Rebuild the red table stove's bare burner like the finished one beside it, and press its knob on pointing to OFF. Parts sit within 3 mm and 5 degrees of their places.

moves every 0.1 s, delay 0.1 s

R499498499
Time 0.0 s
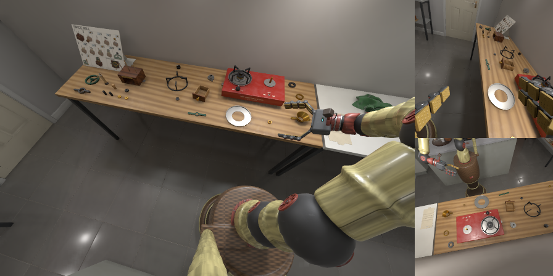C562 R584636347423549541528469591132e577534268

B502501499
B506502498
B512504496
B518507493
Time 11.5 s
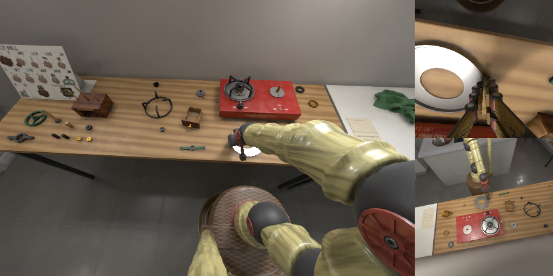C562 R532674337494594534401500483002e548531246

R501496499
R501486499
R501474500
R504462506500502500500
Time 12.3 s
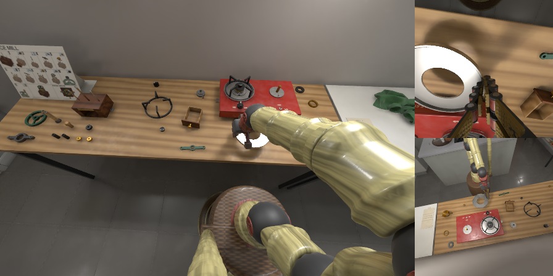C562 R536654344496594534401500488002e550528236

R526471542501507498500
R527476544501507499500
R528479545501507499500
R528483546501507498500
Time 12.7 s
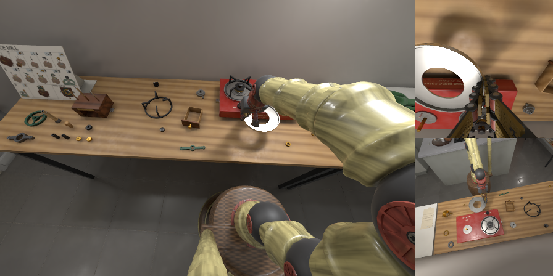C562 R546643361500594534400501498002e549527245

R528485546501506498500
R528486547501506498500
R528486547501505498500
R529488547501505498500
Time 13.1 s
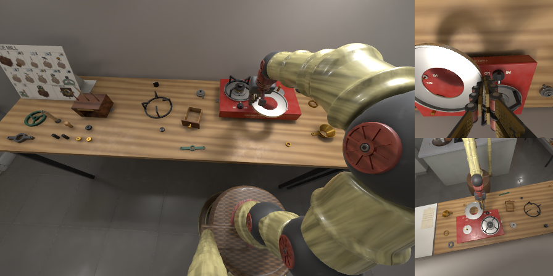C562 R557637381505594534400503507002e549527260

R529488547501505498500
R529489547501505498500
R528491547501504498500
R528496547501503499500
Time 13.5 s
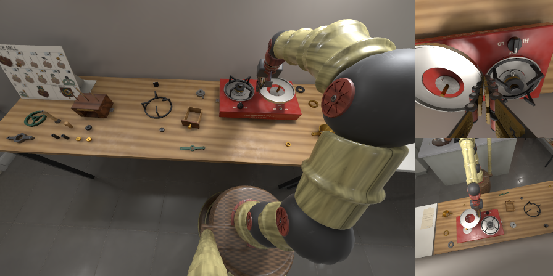C562 R569633400509594533401505513002e552531277

R527503546501503499500
R524514540501503498500
R519523531501503498500
R511525517
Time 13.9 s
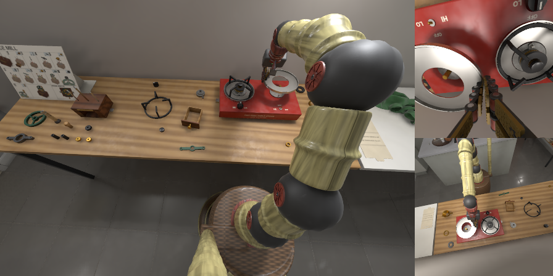C562 R579637418511594532402506517002e555538295

R505520506
R501510499
hold
hold
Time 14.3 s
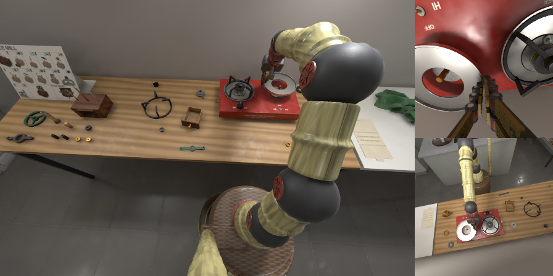C562 R581645422512594533402506518002e557542301

hold
R500499500
hold
R502501495501500500500
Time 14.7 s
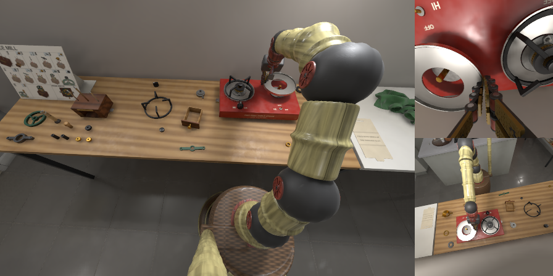C562 R581645422512594533402506518002e557542301

R505505489501500502500
R506510488501500503500
R504515493
R501518497
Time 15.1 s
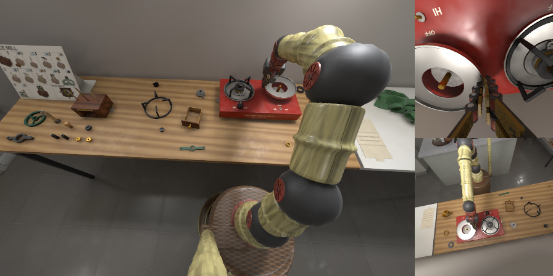C562 R582648419509593534402503519002e558542300

R499516499
R499511499
R500510498
R501507498
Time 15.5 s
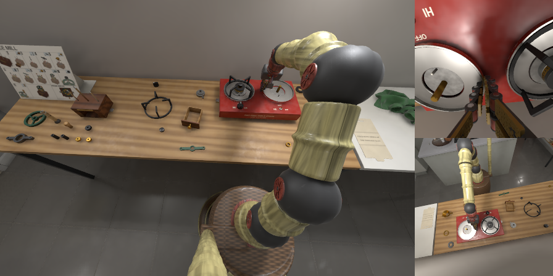C562 R582655419509594534402503518002e559543301

R501503499
hold
hold
R500500499500500500510
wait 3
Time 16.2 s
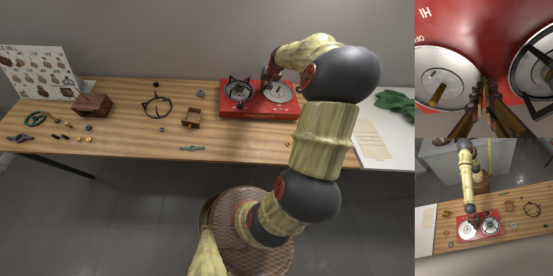C562 R582656419509594534402503519002e559544303

hold
hold
hold
hold
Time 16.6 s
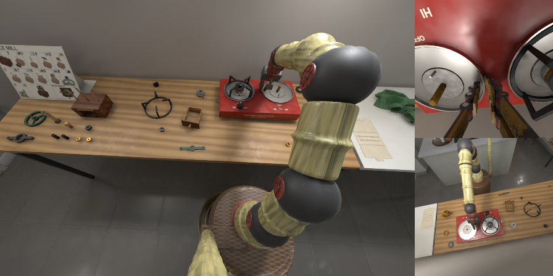C562 R582656419509594534402503518015e559544303

R500495499
R500483499
R500467499501500501540
R499452499502500501540
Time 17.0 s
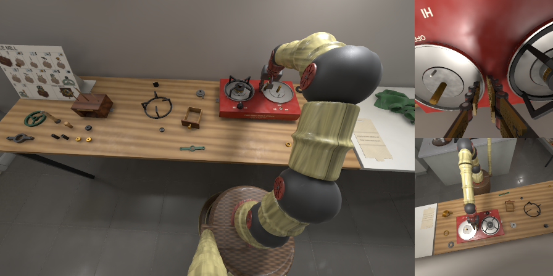C562 R582654419509594534402503518016e559543302

R497446499502500501540
R494444500501499501540
R489445500501498501540
R484445501501498501540
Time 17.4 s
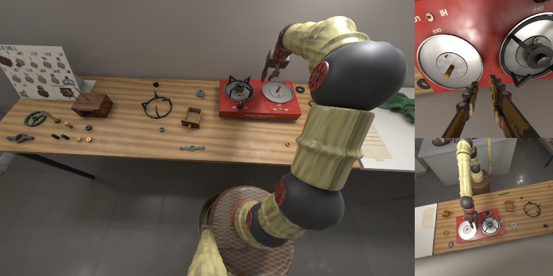C562 R581634419508593536402501518028e557538295

R475449501501497501540
R466457501501495502533
R457471502501493502500
R450485503502492501500
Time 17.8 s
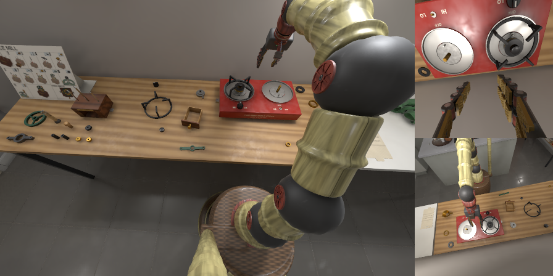C562 R571614419505593538401499513063e554534290

R446499502501491501500
R446511501501491502500
R448519502501492502500
R451524502502492502500
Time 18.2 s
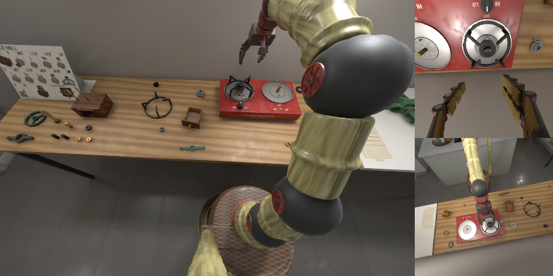C562 R550612421499592539400498501078e549533289

R453527501501492502500
R454528500501492502500
R454528501501493502500
R454529501500493501500
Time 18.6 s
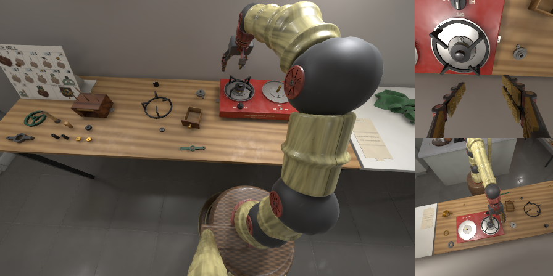C562 R527625422492591540401496489078e542536293

R454531501500493501500
R455531502500493501500
R457532501500493501500
R459534501501494501500
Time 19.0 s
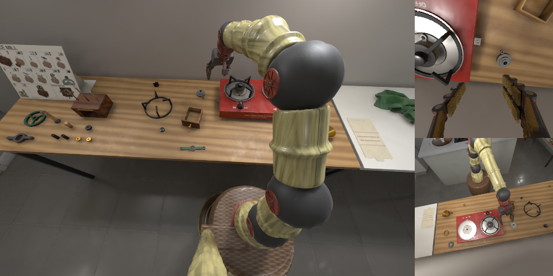C562 R508638423488591539402496480078e536541299

R463536500501495501500
R470537500500496501500
R480535500500497501500
R490528500
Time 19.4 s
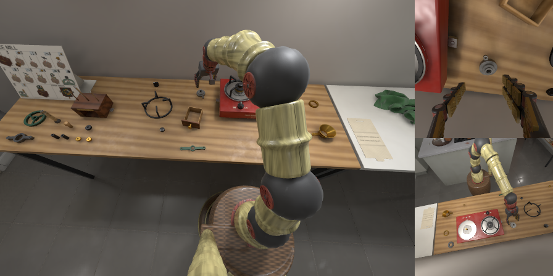C562 R494652423485591538404496473078e531546304

R497517499
hold
hold
hold
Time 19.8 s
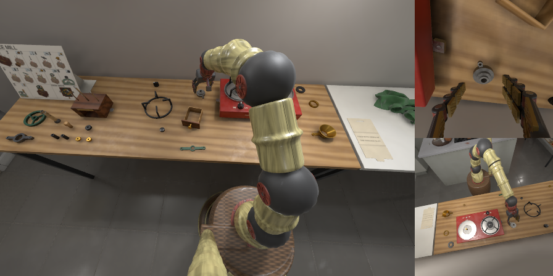C562 R491661423484591538404495472078e529549307

hold
R499506504
R497512509
R496518512
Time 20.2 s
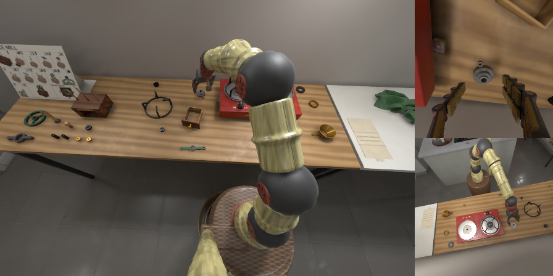C562 R491661424484591538404495472078e529550308

R496517513
R498515508
R499512504
R500510500
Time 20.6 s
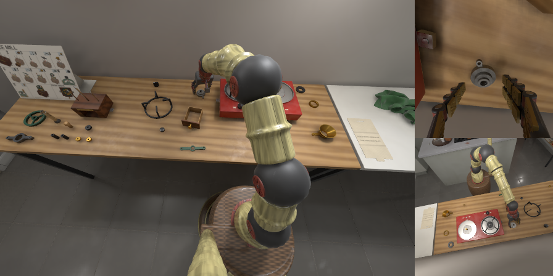C562 R489669429484591537404495472078e527556313

R501510499
R501506499
hold
hold
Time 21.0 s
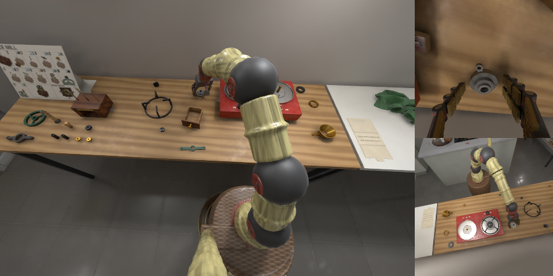C562 R489674429484591538404495472078e526558315

hold
hold
R501498499500499500470
hold
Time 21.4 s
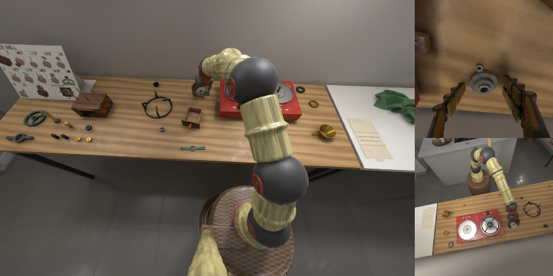C562 R489674429484591538404495472078e526558315

hold
hold
hold
hold
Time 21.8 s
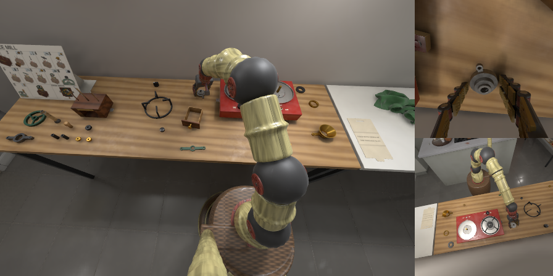C562 R489674429484591538404495471062e526558315

hold
hold
hold
hold
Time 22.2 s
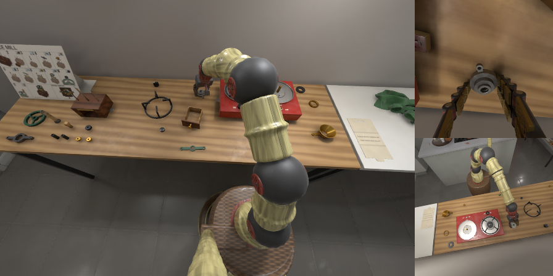C562 R489674429484591538404495471056e526558316

R501496499
R501486499
R501473499
R503458498
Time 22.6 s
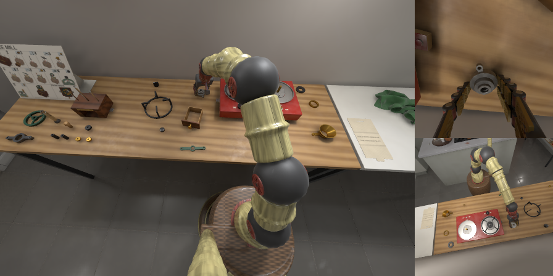C562 R489669429484591538404495471056e527556313

R507450497
R513446498
R520447497500501500500
R529452496500502500500
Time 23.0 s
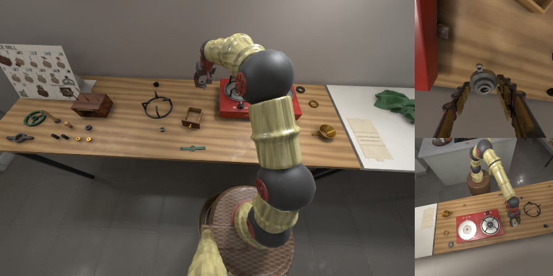C562 R494649429484591538404495472056e531548307

R536457495500504500500
R544464494499505500500
R549471494499506500500
R553478493500506500500
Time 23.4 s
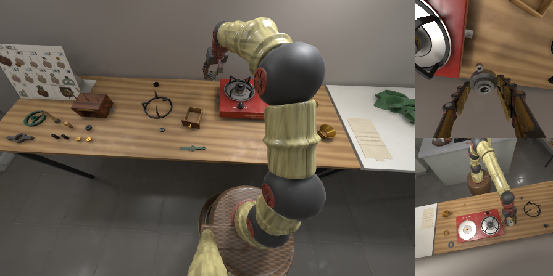C562 R508635427486591538403495477056e536542302

R554484493500506500500
R555489492500507500500
R556494492500508499500
R556498492500508499500
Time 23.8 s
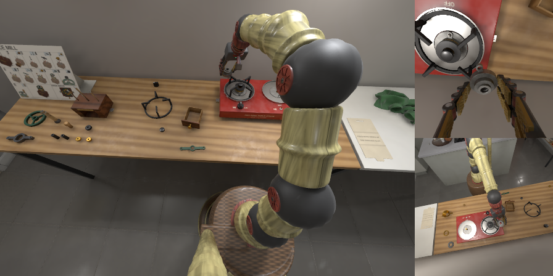C562 R529630425489591540401494486056e544538296

R556500493500507499500
R557502492500507500500
R557503492500508500500
R557503492500508499500
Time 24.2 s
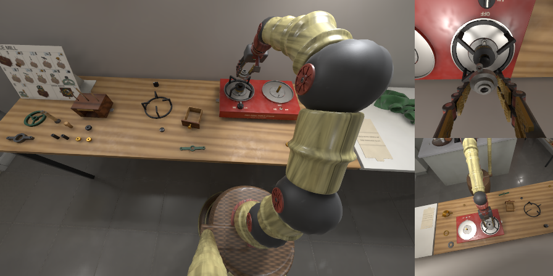C562 R555631422493591541400494498056e552537293

R556503492500508499500
R556503492500508499500
R556503492500508499500
R556503492500508499500
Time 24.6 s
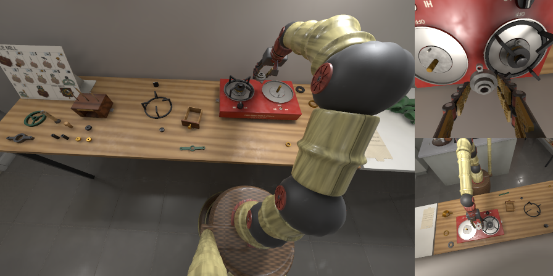C562 R578633419498591541401494509056e559537293

R555505492500507500500
R551507492500507500500
R546509493500506499500
R533510495500505499500
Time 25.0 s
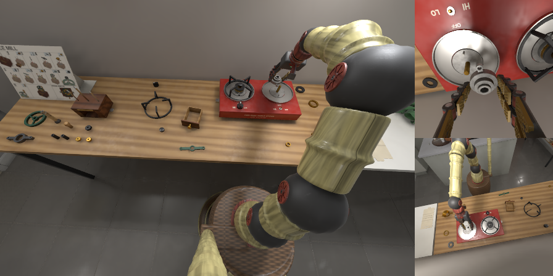C562 R597636417501591541402494517056e564539294

R520510497
R508507498
hold
hold
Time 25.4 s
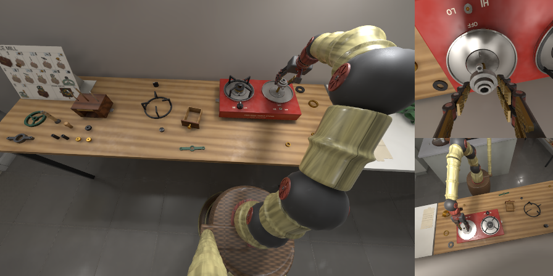C562 R605641416503591541402494520056e567540295

hold
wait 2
R499498499
R498498499
hold
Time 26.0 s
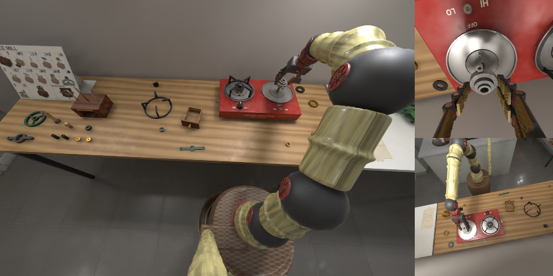C562 R605640416503591541402495520056e567540295

hold
hold
R499503499
R498507498
R498510498
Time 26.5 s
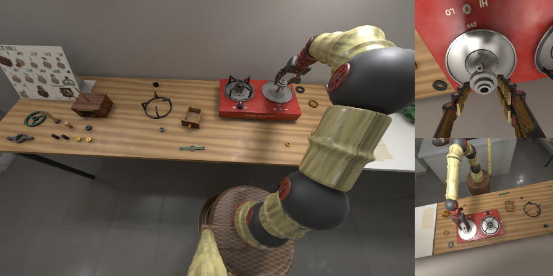C562 R604642416503591541402495520056e567541296

R499509499
R500510499
R499511499
R499509499
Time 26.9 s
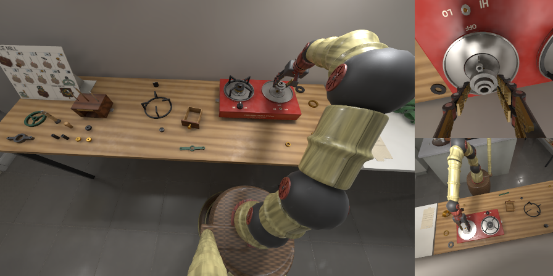C562 R604647416503591541402495520056e568542297

R499509498
R499510499
R499510499
R499509499
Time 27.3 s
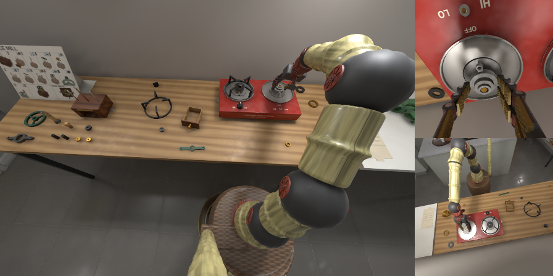C562 R604651416503591541402495520056e568543298

R499508499
R499504499
hold
hold
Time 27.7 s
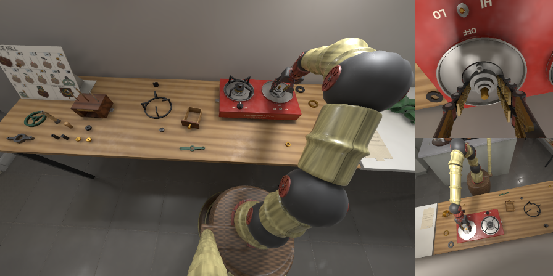C562 R604655416504591541402495520056e569544299

R499499499500500500514
hold
hold
hold
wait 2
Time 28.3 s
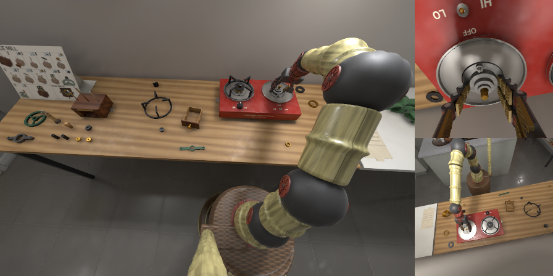C562 R604655416504591541402495520061e569544300

hold
hold
R500491499
R500480499
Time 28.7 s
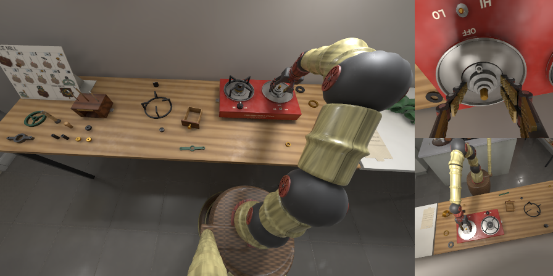C562 R604654416503591540402495520070e569544299

R508468498501502500506
R522463495500505499500
R537470492500508499500
R549484490500510499500
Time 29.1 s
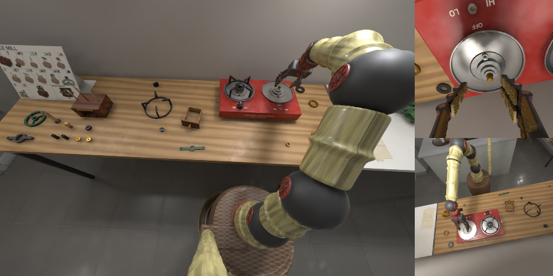C562 R613641415507591541404496526070e570541296

R556499489500511500500
R558507490500511499500
R557511490500511499500
R555513489500511499500
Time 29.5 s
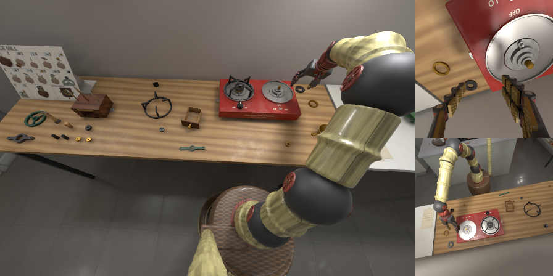C562 R633643411512591539408496539076e576543297

R553515489500511499500
R552519489500510499500
R547524490501509500500
R541530492501508500500
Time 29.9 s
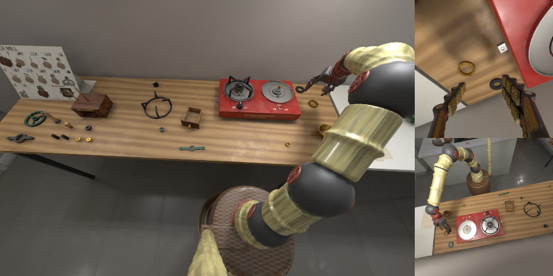C562 R657652407518591537416495553076e588551301

R529530494500506500500
R515526496500504499500
R504516498
R499507498
